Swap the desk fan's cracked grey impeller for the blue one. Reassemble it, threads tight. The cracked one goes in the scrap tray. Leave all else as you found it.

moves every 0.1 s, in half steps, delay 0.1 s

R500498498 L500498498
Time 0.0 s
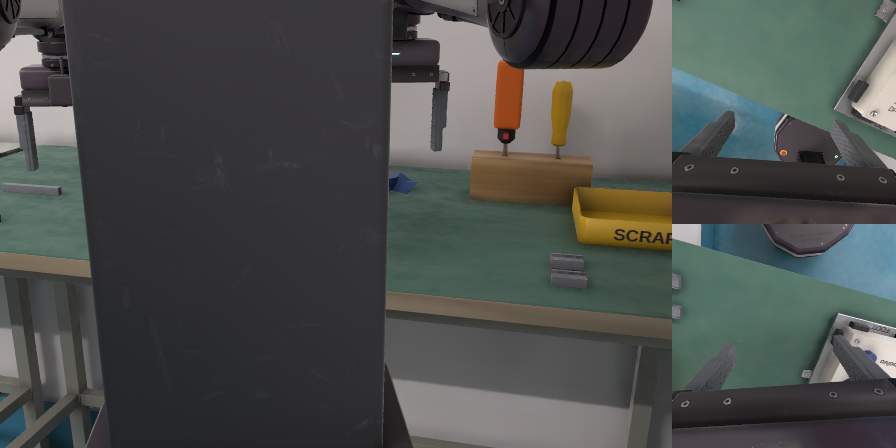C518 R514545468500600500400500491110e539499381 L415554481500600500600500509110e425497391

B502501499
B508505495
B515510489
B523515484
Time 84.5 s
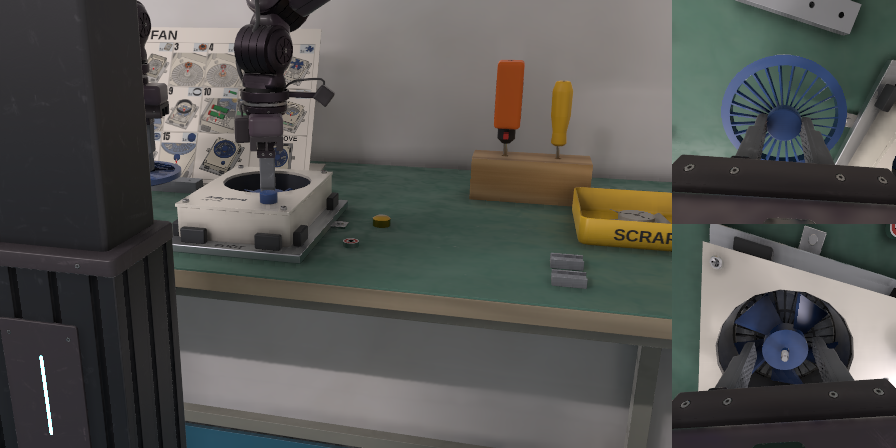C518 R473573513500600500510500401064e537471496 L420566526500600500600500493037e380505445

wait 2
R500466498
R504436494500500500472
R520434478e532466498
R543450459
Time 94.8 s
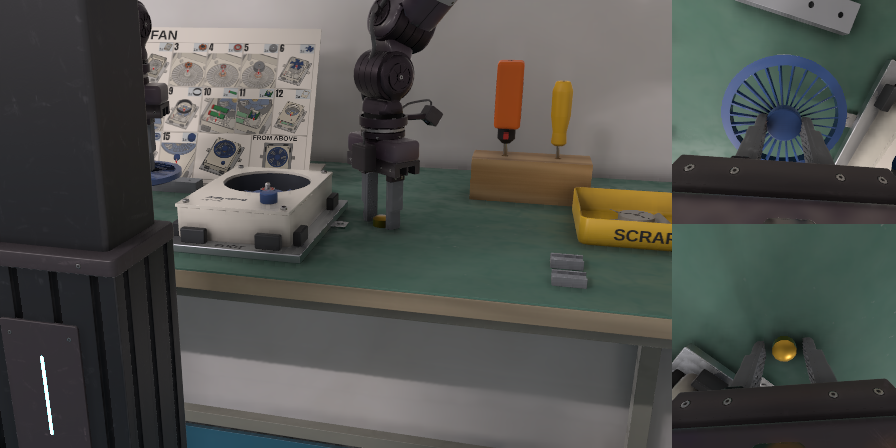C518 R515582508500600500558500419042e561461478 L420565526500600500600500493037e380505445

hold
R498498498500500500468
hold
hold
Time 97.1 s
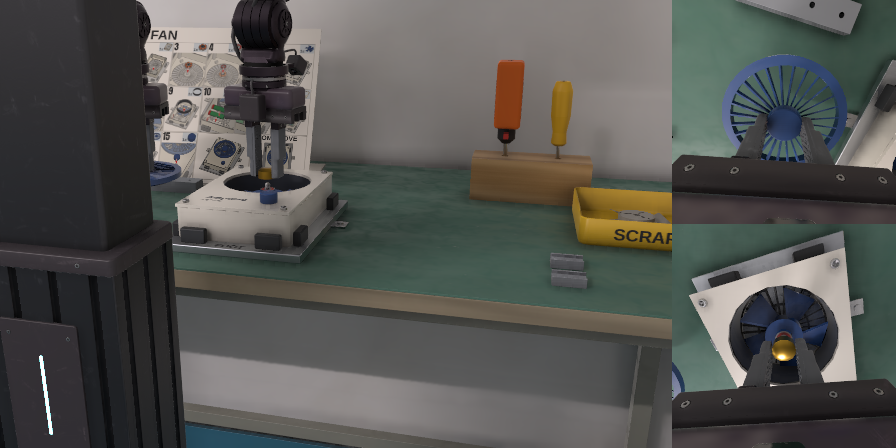C518 R473564513500600500591500459025e537460501 L420566526500600500600500493037e380505445

R500498498500500500500
hold
R500500498
R500504498
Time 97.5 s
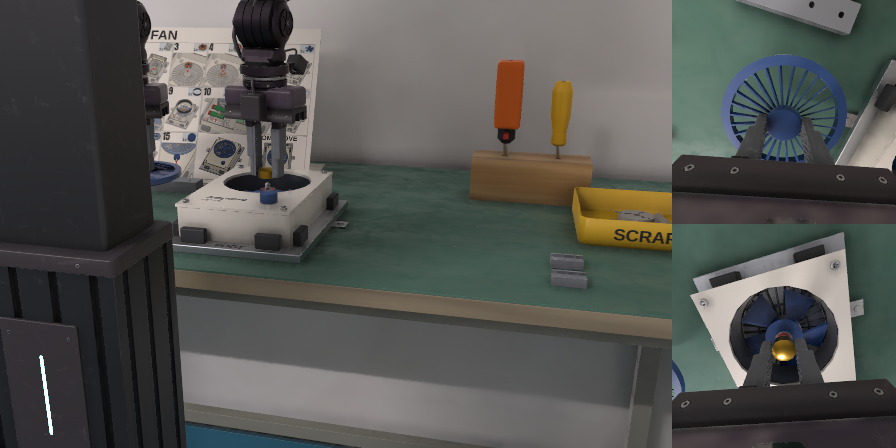C518 R473564513500600500591500459025e537460501 L420566526500600500600500493037e380505445

R500508496
R500510496
R500510498
R500510498
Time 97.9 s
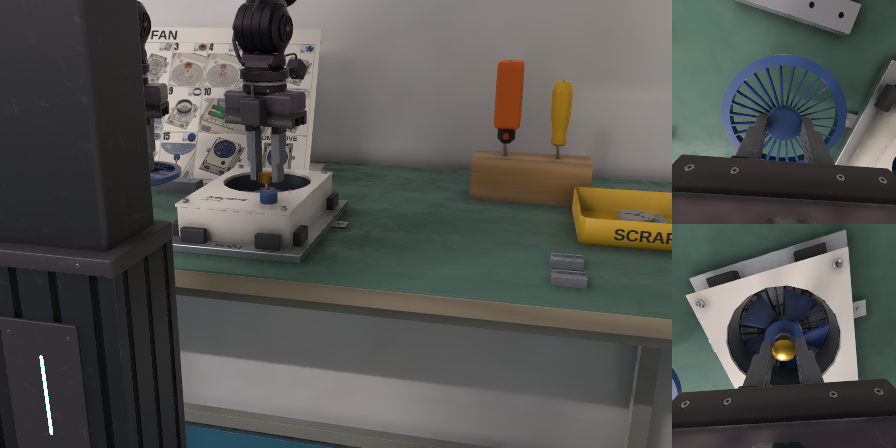C518 R473566513500600500591500459025e537461501 L420566526500600500600500493037e380505445

R500508498
R500504498
hold
hold
R500502498500546500500
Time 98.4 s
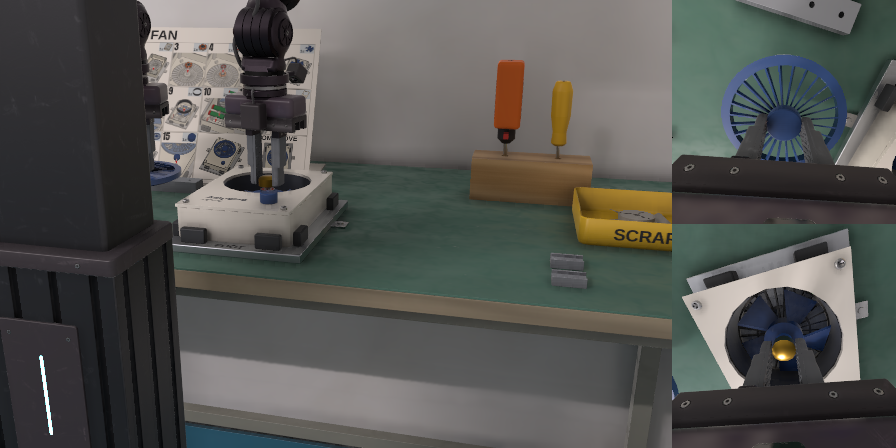C518 R473568513500600500591500459025e536461501 L420566526500600500600500493037e380505445

R500502498500592500500
R500502498500608500500
R500502498500608500500
R500502498500610500500e504528478
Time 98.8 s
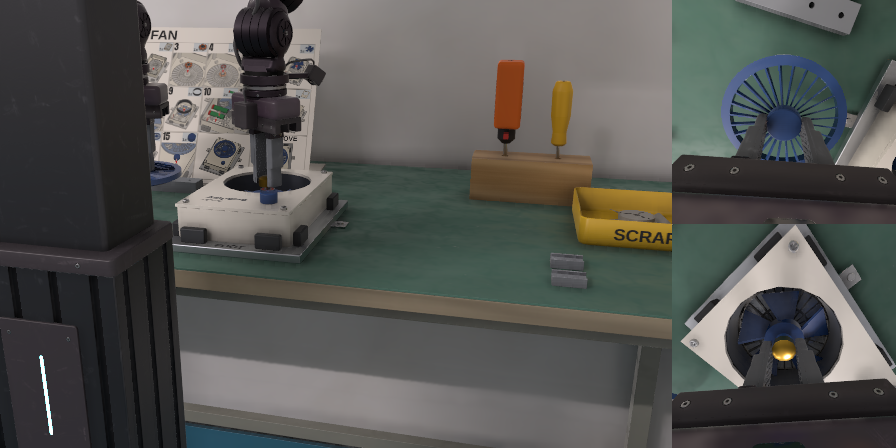C518 R473568513500600500557500418025e538467497 L420566526500600500600500493037e380505445

R500502498500610500500
R500502498500610500500
R500502498500610500500
R500502498500610500500e500526480
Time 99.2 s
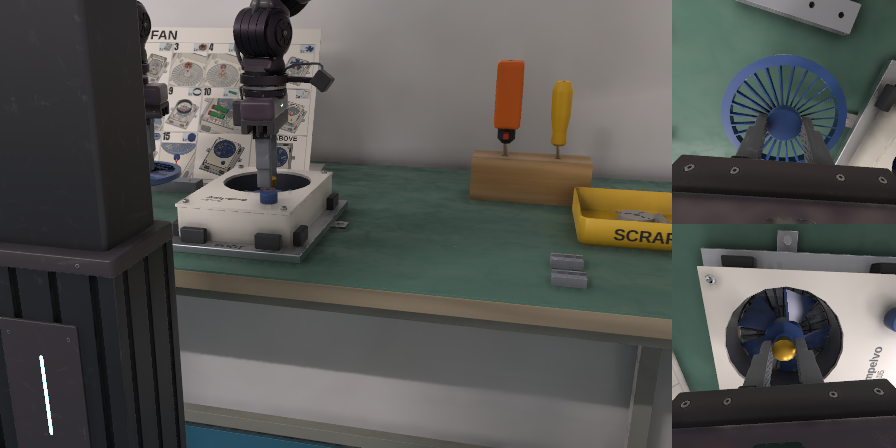C518 R473568513500600500478500402025e539473492 L420566526500600500600500493037e380505445

R500502496500608500500
R500502496500608500500
R500502496500610500500e499516486
R500502496500610500500e500506496
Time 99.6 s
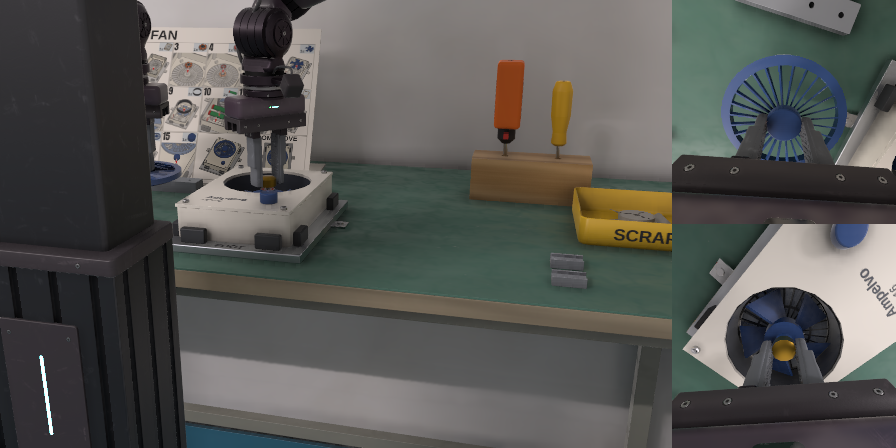C518 R473568513500600500413500450025e539479487 L420566526500600500600500493037e380505445

R500502496500602500500
R500502496500562500500
R500502496500522500500
hold
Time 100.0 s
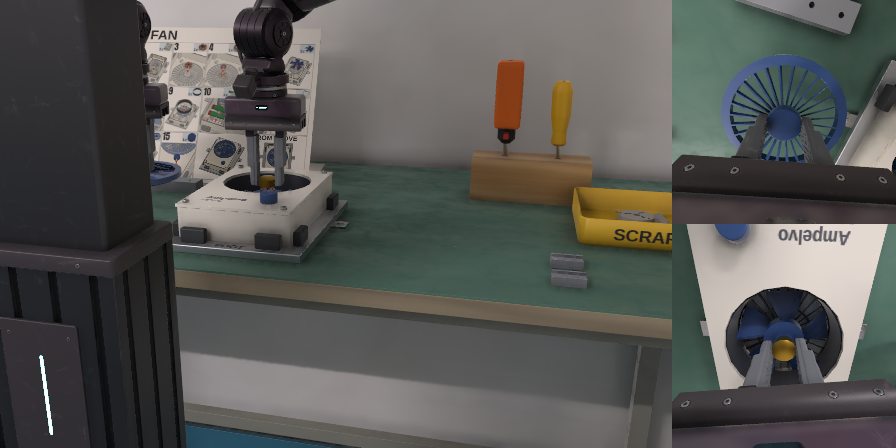C518 R473568513500600500401500516025e539481485 L420566526500600500600500493037e380505445

hold
R500502496500500500512
hold
hold
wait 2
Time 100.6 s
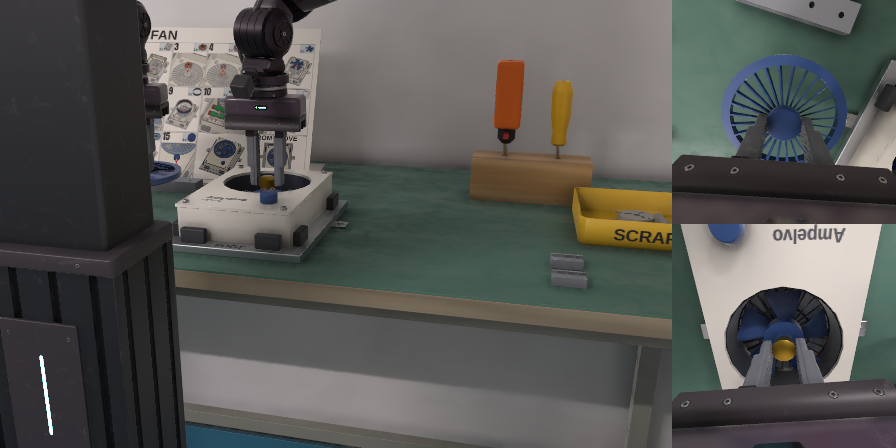C518 R473568513500600500402500518026e539481485 L420566526500600500600500493037e380505445

R500502498
hold
hold
R500498498500454500500
R500498498500408500500e502476522
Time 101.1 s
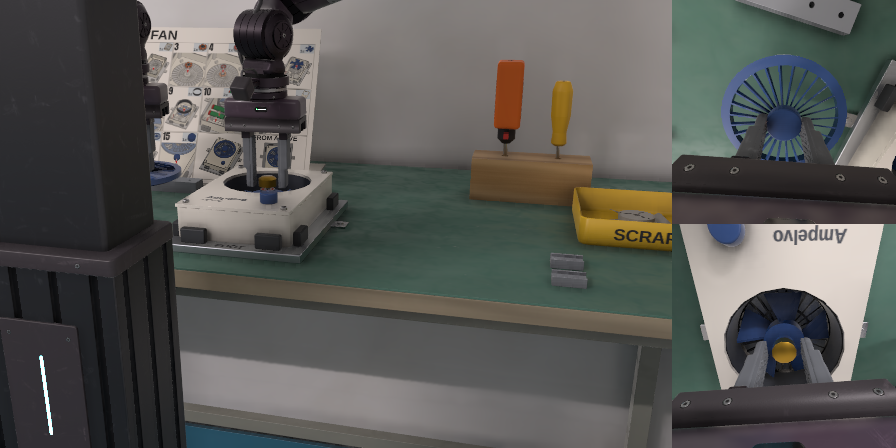C518 R473568513500600500402500518037e539481485 L420565526500600500600500493037e380505445

R498498500500392500500
R498498500500392500500
R500500498500392500500e500472524
R502500498500392500500
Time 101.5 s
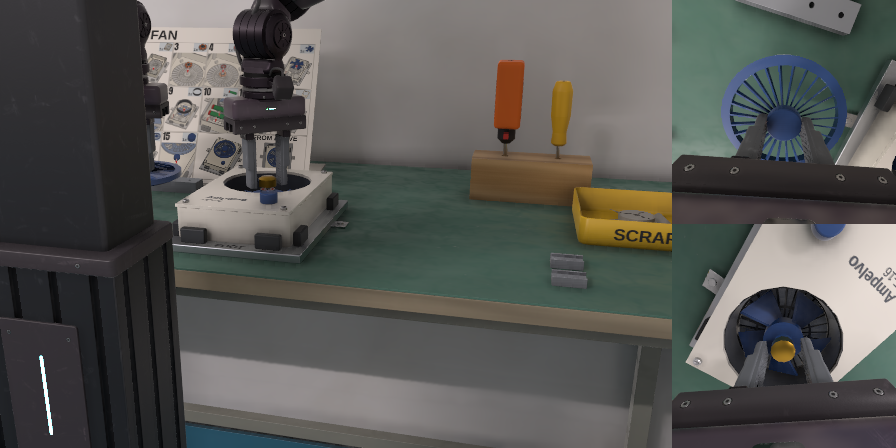C518 R473568513500600500417500445037e539476490 L420566526500600500600500493037e380505445

R502498498500392500500
R500498498500392500500e494468525
R500498498500392500500
R500498498500392500500
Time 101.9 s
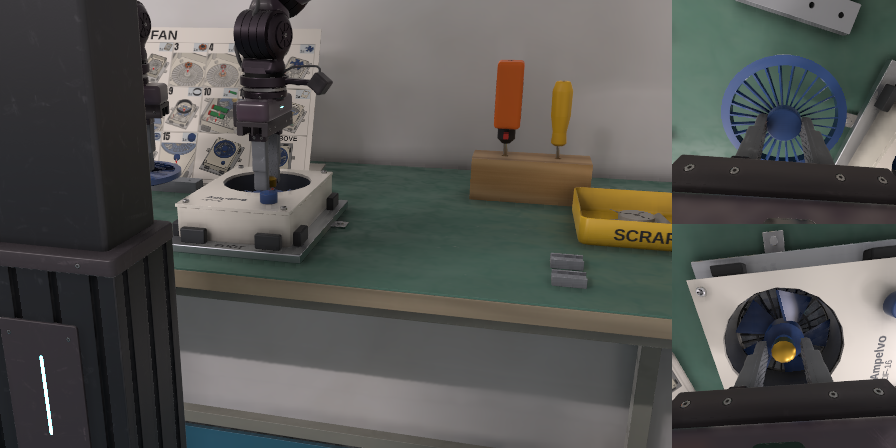C518 R473568513500600500485500401037e538470495 L420565526500600500600500493037e380505445

R500498498500392500500
R498498498500392500500e488468525
R500500498500392500500
R500498498500392500500e486462525
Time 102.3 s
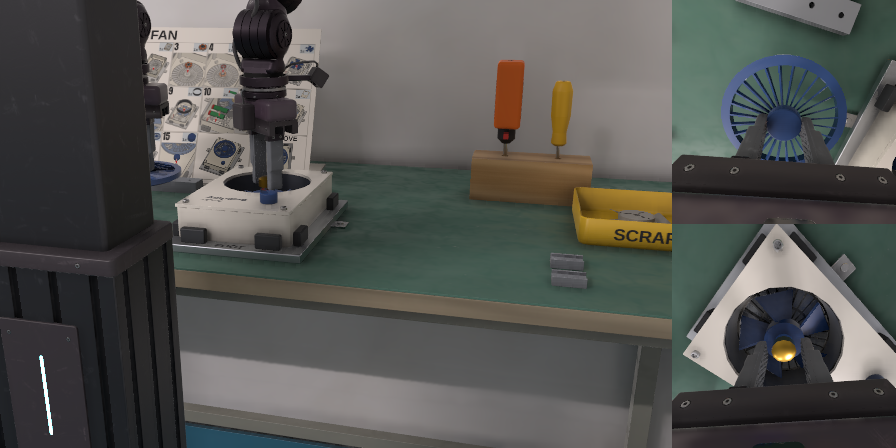C518 R473568513500600500563500422037e536463500 L420566526500600500600500493037e380505445

R500498498500392500500
R500498500500392500500
R500500498500392502500
R500498498500392502500
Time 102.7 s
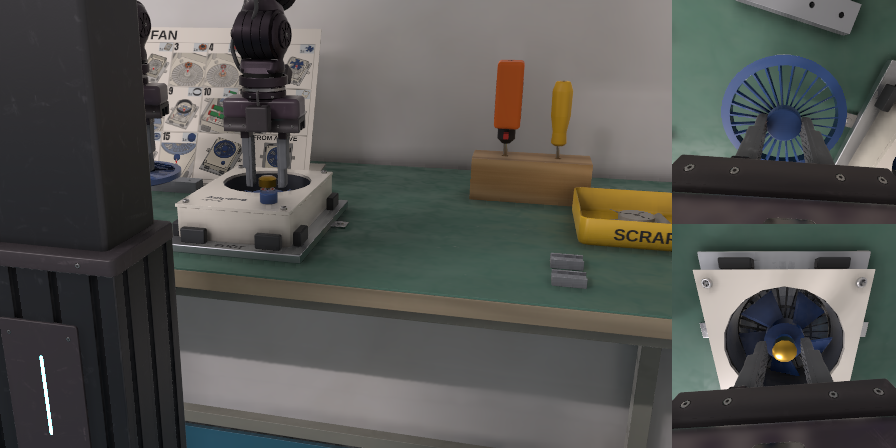C518 R473568513501600500599499484037e532455505 L420566526500600500600500493037e380505445

R502498498500392500500e487480511
R500498498500392500500e496496502
R500500498500392500500e504504498
R502500498500390500500e500500500
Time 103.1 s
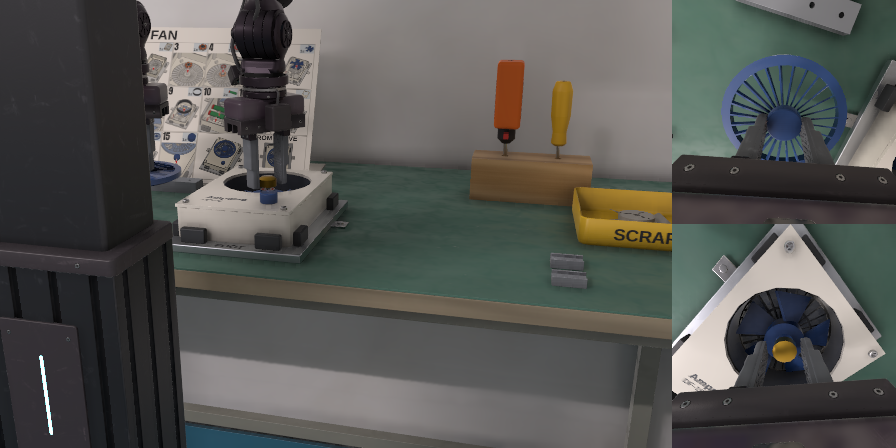C518 R473568513500600500572500570037e530451508 L420566526500600500600500493037e380505445

R502500498500392500500e498496502
R500498498500392500500e500500500
R500498498500390500500e504504498
R500500498500392500500e496496502
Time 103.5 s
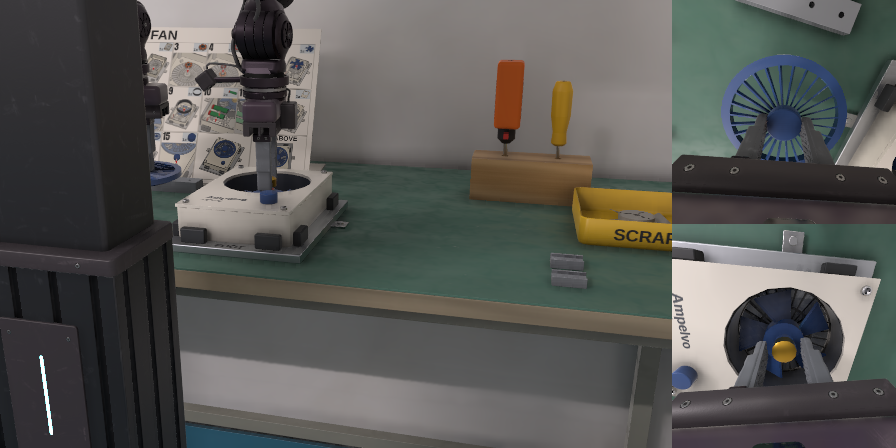C518 R473568513500600500497500600037e530451508 L420566526500600500600500493037e380505445

R500500498500392500500
R500498498500398500500
R500498498500438500500
R500498498500480500500
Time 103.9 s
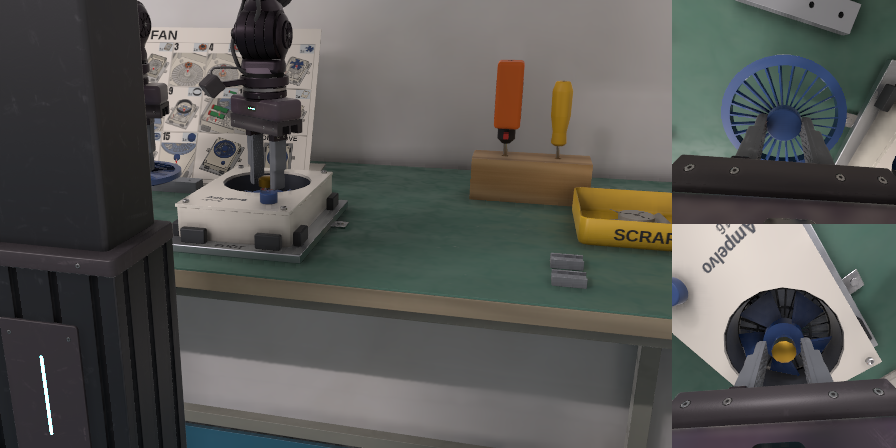C518 R473568513500600500425500566037e527447510 L420566526500600500600500493037e380505445

hold
R502500498500500500463
hold
hold
